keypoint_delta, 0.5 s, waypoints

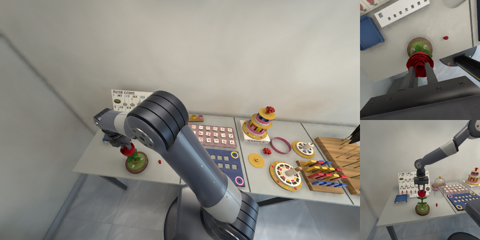R -283 595 311, 0 100 0, 98 0 -19, 28. Base. Head 6 50. Camera 824, 0 77 64, 100 0 0

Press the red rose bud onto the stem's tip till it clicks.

R500500501488500500511500495 B500500500 E503501
